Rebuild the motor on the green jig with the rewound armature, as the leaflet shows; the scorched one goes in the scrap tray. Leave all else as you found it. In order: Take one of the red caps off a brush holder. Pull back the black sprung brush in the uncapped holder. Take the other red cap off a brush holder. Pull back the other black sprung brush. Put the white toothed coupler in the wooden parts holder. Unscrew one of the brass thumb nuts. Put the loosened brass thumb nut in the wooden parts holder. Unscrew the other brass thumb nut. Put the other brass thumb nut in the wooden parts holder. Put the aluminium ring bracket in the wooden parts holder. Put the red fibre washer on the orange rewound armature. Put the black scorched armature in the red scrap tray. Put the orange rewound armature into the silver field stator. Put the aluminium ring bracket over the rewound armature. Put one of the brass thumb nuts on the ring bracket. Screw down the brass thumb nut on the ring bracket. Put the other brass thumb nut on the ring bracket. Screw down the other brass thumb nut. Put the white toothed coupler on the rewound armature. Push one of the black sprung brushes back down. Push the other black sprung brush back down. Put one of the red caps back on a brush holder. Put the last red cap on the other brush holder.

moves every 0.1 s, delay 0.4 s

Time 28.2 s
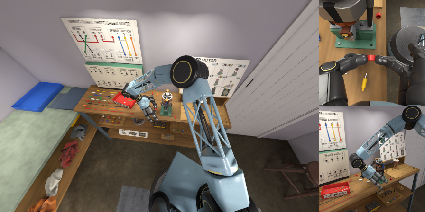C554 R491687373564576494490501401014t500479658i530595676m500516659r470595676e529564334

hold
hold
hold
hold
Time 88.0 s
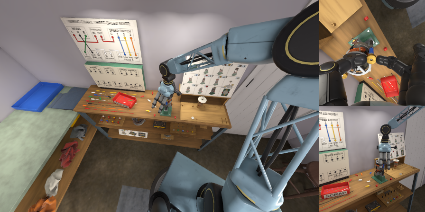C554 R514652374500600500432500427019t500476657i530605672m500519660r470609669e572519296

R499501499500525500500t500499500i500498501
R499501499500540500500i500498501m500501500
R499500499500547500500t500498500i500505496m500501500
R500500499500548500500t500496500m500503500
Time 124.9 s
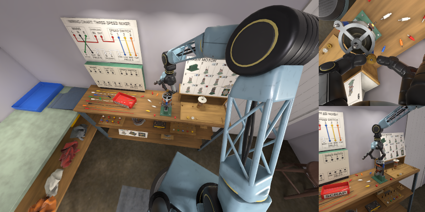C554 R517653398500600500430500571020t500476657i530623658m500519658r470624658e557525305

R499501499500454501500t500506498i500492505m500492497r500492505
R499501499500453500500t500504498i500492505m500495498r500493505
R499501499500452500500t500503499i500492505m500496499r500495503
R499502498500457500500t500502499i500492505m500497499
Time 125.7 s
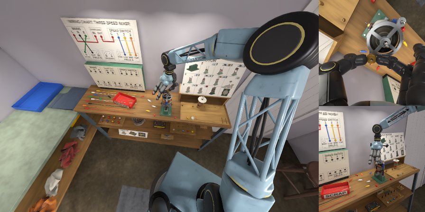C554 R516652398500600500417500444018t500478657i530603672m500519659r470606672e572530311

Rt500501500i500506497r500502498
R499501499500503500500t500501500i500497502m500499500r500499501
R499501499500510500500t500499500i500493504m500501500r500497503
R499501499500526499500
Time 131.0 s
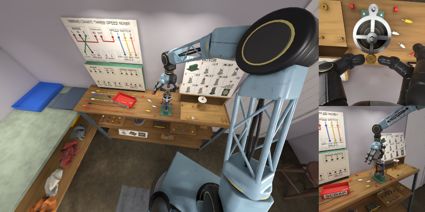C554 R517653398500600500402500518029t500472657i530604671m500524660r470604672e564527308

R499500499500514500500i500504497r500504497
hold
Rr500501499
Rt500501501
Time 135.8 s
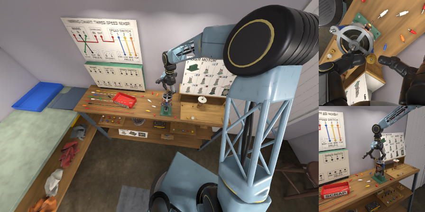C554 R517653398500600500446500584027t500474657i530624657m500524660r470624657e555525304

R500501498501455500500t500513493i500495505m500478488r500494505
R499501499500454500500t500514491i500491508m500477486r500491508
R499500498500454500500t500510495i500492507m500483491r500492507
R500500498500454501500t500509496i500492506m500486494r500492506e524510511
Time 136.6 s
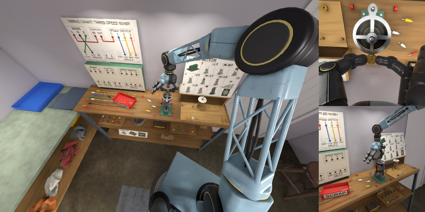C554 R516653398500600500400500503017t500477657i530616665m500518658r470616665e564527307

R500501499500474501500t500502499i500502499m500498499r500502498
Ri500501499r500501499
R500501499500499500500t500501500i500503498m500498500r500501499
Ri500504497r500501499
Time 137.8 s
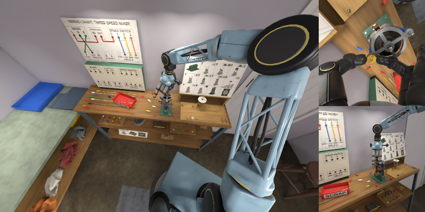C554 R516653398500600500429500430020t500476658i530612667m500520660r470611668e575531312

R500500499501548500500t500495500m500504500
R500500499501548499500t500497500i500504498r500504497
R499500499500547499500t500499500i500509493r500510493
R500500499500547500500t500501500i500511491r500512491
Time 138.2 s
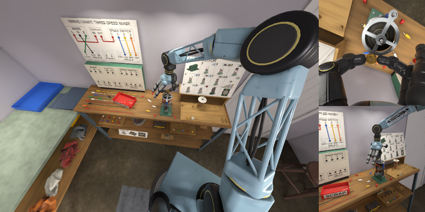C554 R517653398500600499402500481024t500474658i530609669m500521660r470608669e569529310

R501500499500548500500i500510492r500510492
R500500498500543500500r500506495
R499500499500525500500i500504497r500504496
R500500499500508500500
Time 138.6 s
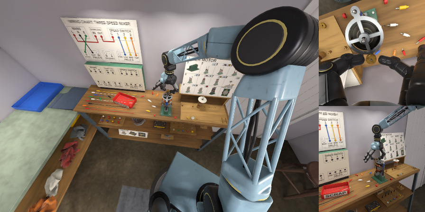C554 R517653398500600500413500550031t500471658i530615665m500525660r470615665e561526307

Ri500501499r500502498
hold
Rt500502500m500498500
R500500499500498500500t500505500m500495500
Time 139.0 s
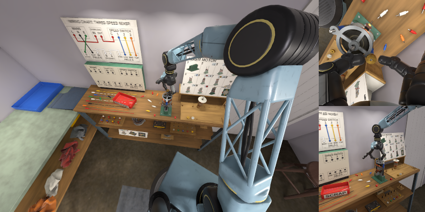C554 R517653398500600500448500585030t500472658i530624658m500525660r470623658e555525305

R500500499500495500500t500507497i500499500m500489495r500497503
R499501499500493500500t500501500i500502498m500499500r500501500
R499501499500488500500t500501499m500497499r500501500
R499500499501474500500t500506497i500501499m500488495r500495504
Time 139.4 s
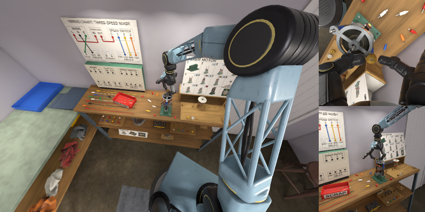C554 R517653398500600500447500585028t500473658i530623659m500524660r470624657e555525305

R500501499501460500500t500513494i500497503m500479489r500492507
R500501498500454500500i500493506r500491508
R500500498500454500500t500511496i500492506m500484492r500494505
R500500498500454500500t500507498i500492506m500488496r500494504
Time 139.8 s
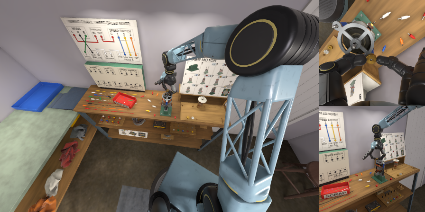C554 R517653399500600500435500576020t500476657i530621660m500519659r470625657e556525305

R500500498500454500500t500505498i500494504m500492497r500495504
R499501498500454500500t500503499i500495503m500493498r500497502
R500501498500453501500t500502499m500495498
R500501498500452501500t500501500i500497502m500496499r500501499
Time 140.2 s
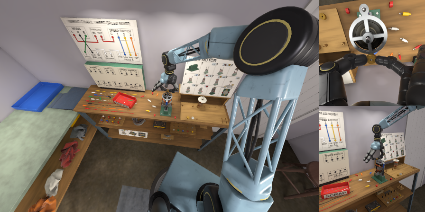C554 R517653398500600500402500518017t500478657i530613667m500518659r470613667e563527307

R500502498500458500500i500499501m500498499r500502498
R500502499500476500500t500501500i500501499r500503498
Ri500506496m500498499
Ri500507495r500502498
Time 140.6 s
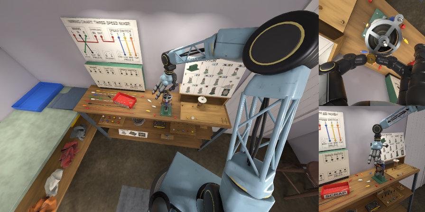C554 R517652398500600500413500451019t500477657i530607671m500519660r470608670e570529310

Rt500501500i500506496r500505496
R500501499500502500500t500501500i500502498m500499500r500504497
R500501499500504500500t500501500i500498502r500500501
R499501499500512500500t500499500i500496503m500501500
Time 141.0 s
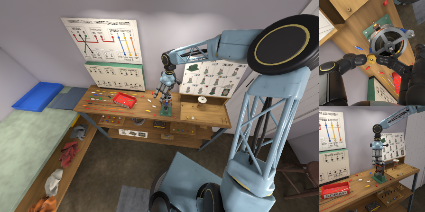C554 R517653398500600500432500426020t500477657i530610669m500519660r470611668e575531311

R499501499500528500500
R499501499500542500500t500498500i500498501m500501500
R500500499500547499500t500498500m500501500
R500500499500548499500t500496500m500504500
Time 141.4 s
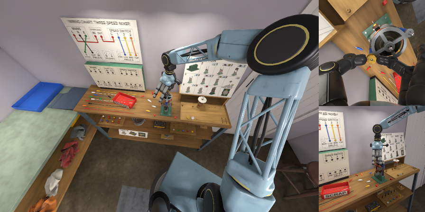C554 R517653398500600500429500430020t500476657i530612667m500520660r470614666e574531311

R500500500500548499500t500496500
R500500499500547500500t500498500i500504498m500503500r500503498
R500500499500547500500i500509493r500508494
R500500499500548499500i500511492r500508493
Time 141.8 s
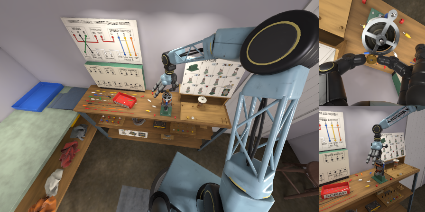C554 R517653398500600499402500483024t500474657i530609669m500522660r470612668e568529309

R500500499500548499500i500510492r500506495
R500500499501541500500i500507494r500505496
R500500499501523500500
R500500499500507500500i500502498r500505496
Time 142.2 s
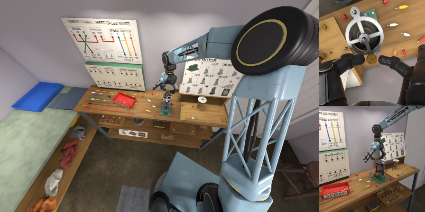C554 R517653398500600499414500552030t500472657i530615665m500525660r470617664e561526307

Rr500504497
Ri500501499
hold
Rt500501501m500499500
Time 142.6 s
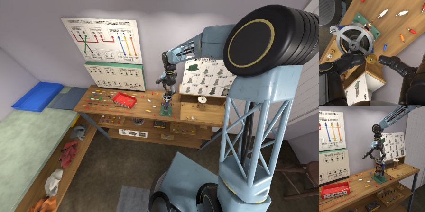C554 R517653398500600500448500585030t500472657i530623658m500525660r470622660e555525305

R500500499500499500500t500504501m500496500
R499500499500497500500t500505500m500495500
R499500499500494500500t500501499m500498499
R499501499500491500500t500507496i500496504m500488494r500496504
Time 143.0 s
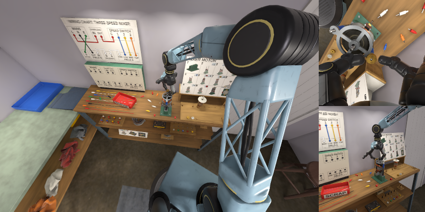C554 R517653399500600500448500585030t500472657i530624657m500525660r470624657e555525305

R499501498501479500500t500514493i500493506m500478488r500493506
R499501498501465500500t500516492i500493506m500476486r500493506
R500500498500456500500t500513494i500492506m500480489r500492506
R499500498500454500500t500512495i500492506m500482491r500492506
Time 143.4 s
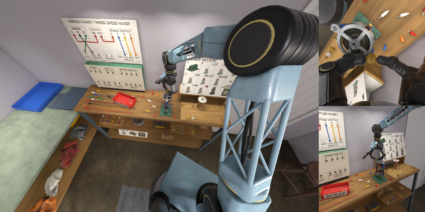C554 R517653399500600500442500582023t500475658i530625657m500521660r470624657e555525305

R499500498500454500500t500509497i500492506m500487495r500492506
R499500498500454500500t500506498i500492505m500491497r500492505
R500501498500454500500t500504499i500492505m500494498r500492505
R500501498500453501500t500502499i500492505m500496498r500493504e524512512
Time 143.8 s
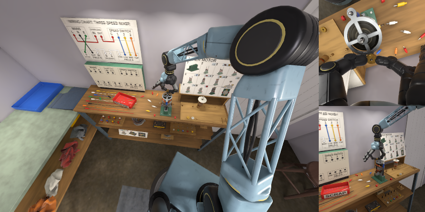C554 R517653398500600500409500541017t500478656i530616664m500518658r470615665e560526306

R500501498500453501500i500493504m500497499r500494504
R500501498500454500500t500501499i500497501m500498499r500497501
R499501498500468500500t500501500i500502498r500501499
R499501499500487500500i500506496m500499499r500505497
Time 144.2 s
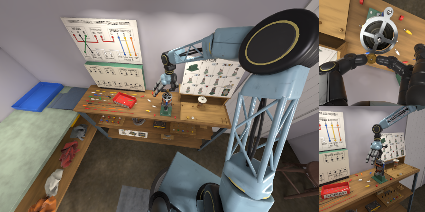C554 R517653398500600500404500474018t500478657i530606671m500519659r470606671e567528309

Rt500501500i500508495m500499500r500508495
Ri500509495m500499500r500509494
hold
R500501498500503500500t500501500i500499500m500499500r500499500
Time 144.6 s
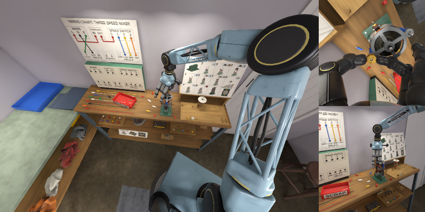C554 R517653398500600500432500427020t500477657i530602672m500519659r470603673e574531311

R500501498500507500500t500499500i500494503m500500499r500494504
R499501499500520500500i500494503m500501500
R499501499500536500500t500499500
R499500500500546500500t500499500m500502500r500499501
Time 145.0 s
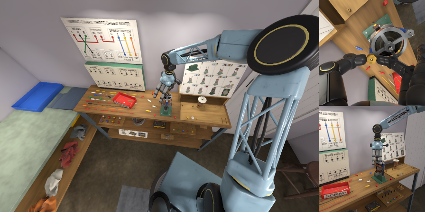C554 R517653398500600500431500427020t500477657i530612667m500520660r470612667e575531312

R500500499500548499500t500497500m500503500
R500500499500548499500t500496500m500504500
R499499499501548500500t500497500i500503498r500503498
R500500499501548500500i500510494r500511493
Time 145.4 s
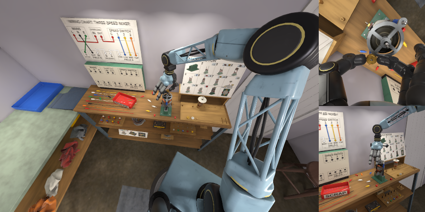C554 R516653398500600500409499458023t500475658i530606670m500521660r470606671e571530310

R501500499500547500500i500512493r500514490
R500500500500547500500i500511492r500512491
R500500499500546499500i500509493
R500500499500532499500t500501500r500505496
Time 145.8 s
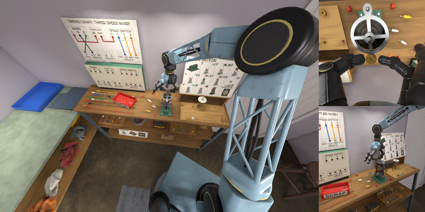C554 R517653398500600500402500520029t500472658i530606670m500525660r470606671e563527307

R500500499500513500500r500504496
Ri500503497
Rr500504496
Rm500499500r500504496
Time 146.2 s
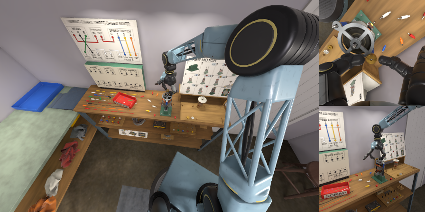C554 R517653398500600500444500583031t500471658i530620661m500525660r470621660e556525305

R499501499500498500500t500504500m500496500
R499501499500496500500t500505500m500495500
R500500499500493500500t500501500m500498499r500504496
R499500498500490500500t500508497i500501499m500487494r500502498
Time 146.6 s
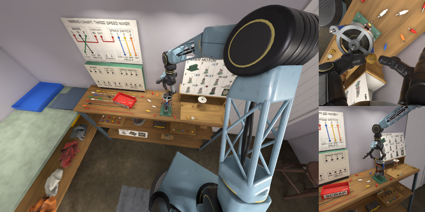C554 R517653398500600500448500585030t500472657i530621660m500525660r470621661e555525304

R499500498500478500500t500515492i500498502m500477486r500498501
R499501499500464500500t500517491i500494505m500475485r500495504
R499500499500456500500t500513493i500492506m500479488r500494504
R499500498500454500500t500513494i500492506m500481491r500496503
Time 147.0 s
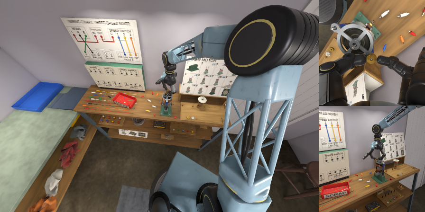C554 R517653399500600500442500581023t500475658i530621661m500521659r470620661e555525305

R499500498500454500500t500510496i500494504m500485494r500497502
R499500498500454501500t500507497i500495503m500489496
R499501498500454501500t500505498i500495503m500493497
R500501498500453500500t500503499i500494503m500495498r500501499
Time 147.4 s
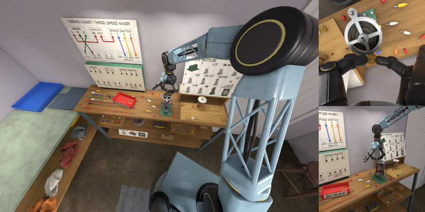C554 R516653398500600500408500540017t500478657i530613666m500518658r470610669e560526306

R500501498500452500500t500502499i500494503m500497499
R499501498500454500500t500501499m500498499r500504497
R499502498500470501500t500501500i500498501m500499500r500508495
Ri500503498r500510493
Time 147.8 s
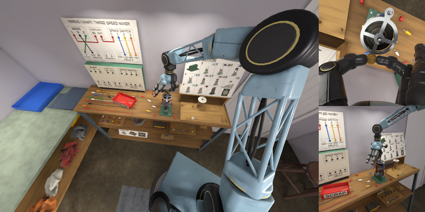C554 R516653398500600500404500472018t500478657i530607671m500519659r470605672e567528309

Rt500501500i500506496m500499500r500511492
Ri500508495r500509494
R500501499i500505497r500505496
R500501499501503500500t500501500i500499501m500499500r500501500
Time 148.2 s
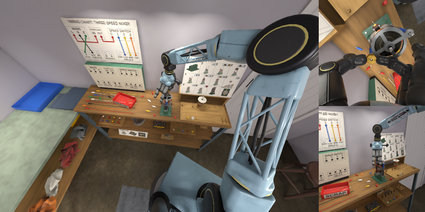C554 R516653398500600499432499427020t500477657i530602673m500520659r470606671e574531311

R499501499501508500500t500499500i500495503m500501500r500495504
R499500499500522499500r500496503
R500500499500538499500t500499500m500501500r500497502
R500500499500546500500t500499500m500501500
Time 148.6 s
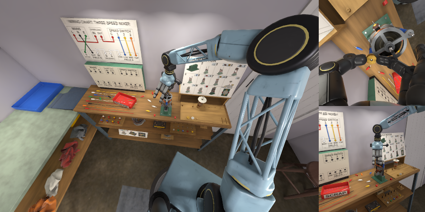C554 R517653398500600500431499427020t500477657i530609669m500520659r470613666e574531311

R500500499500548500500t500497500m500503500
R500500500500548500500t500496500m500503500r500499501
R499500500500548499500t500497500i500502499r500502499
R500500499500547499500t500499500i500511493m500502500r500508494
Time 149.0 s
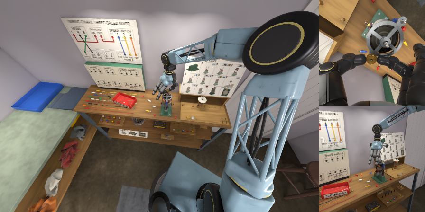C554 R517653398500600500408500460023t500475658i530604672m500521660r470609670e571529310

R500500499500547500500i500514490r500508494
R500500499500548500500i500514490r500506496
R500500499500545500500i500510492r500505496
R500501499500529500500i500507495r500506495
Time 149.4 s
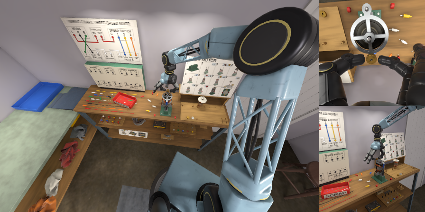C554 R517653398500600500405500531029t500472657i530605671m500524660r470610669e563527307

R500501499500511500500i500504497r500508493
Rr500507494
R500500499
hold
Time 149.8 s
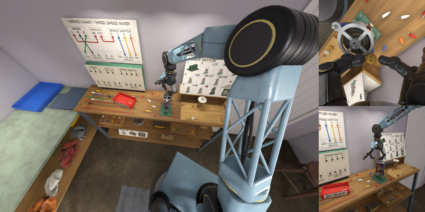C554 R517653399500600500440500580030t500472657i530620660m500525660r470616664e556525305

hold
hold
R501500499
hold
hold
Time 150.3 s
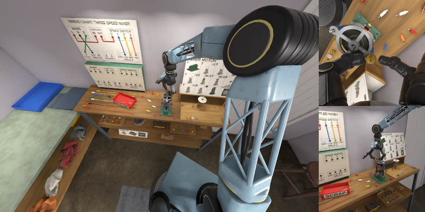C554 R517653399499600500448500585030t500472657i530624657m500525660r470625657e555525305

hold
R499500498501498499500t500501500m500499500
R499500498501496500500t500505500m500496500
R499500499500493500500t500503499m500496498r500499501
R500501499500489500500t500510496i500497503m500483492r500497503
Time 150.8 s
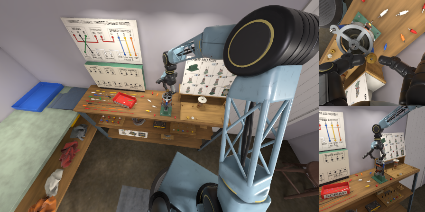C554 R517653399499600500447500585030t500472657i530624657m500525660r470625657e555525305

R499501499500475500500t500501501i500500499m500499501r500500499
R498500498500461500500t500502499i500500499m500496499r500500499
R499500498500455500500t500510495i500497503m500483492r500497503
R499501498500454500500t500517490i500493505m500473482r500493505
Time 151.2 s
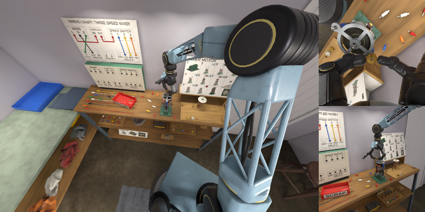C554 R517653399500600500441500581023t500475657i530624657m500521659r470624657e555525305

R500501498500454500500t500513493m500478487
R500500498500454500500t500512495i500489508m500481491r500489508e524511512
R500500498500454501500t500509498i500494504m500487495r500494505
R500501498500454501500t500506499i500497502m500491497r500497502
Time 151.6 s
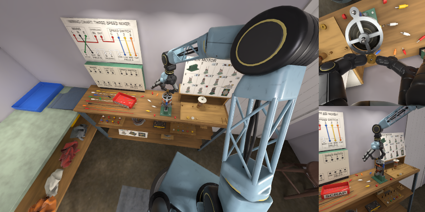C554 R517653398500600500407500536017t500478656i530623659m500518658r470623659e560526306

R500501498500453500500t500504499m500493498
R499502498500456500500t500503499m500495498r500499500
R500502498500474500500t500502499i500504497m500496498r500498501
R500501498500492500500t500501500i500506496m500497499r500499500
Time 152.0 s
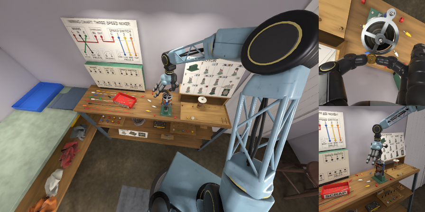C554 R517653398500600500405500469017t500478657i530605672m500518659r470608670e569529309

Ri500509494m500497499
Rt500501500i500511492m500498499r500502498
Rt500501500i500510493m500499500r500505497
Ri500505496r500504498
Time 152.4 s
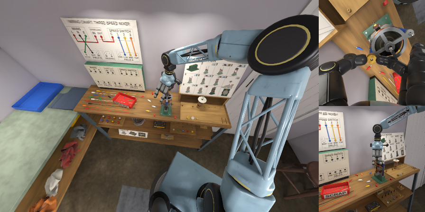C554 R517653398500600500432500427019t500477657i530604673m500519659r470606671e575532312

R500502499500503500500t500501500i500499501m500499500r500499501
R500502499500510500500t500499500i500495504m500500499r500496503
R500501499500526500500m500501500r500496502
R500501499500541500500t500499500
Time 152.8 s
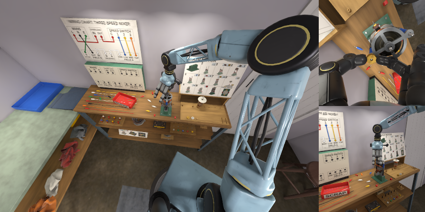C554 R517653398500600500432500427020t500477658i530612667m500520660r470609669e575532312

R499500499501547500500t500498500m500501500
R499500500500548500500t500496500m500503500
R500500499500548500500t500495500m500503500
R500500500500548499500t500497500i500506496m500503500r500505497
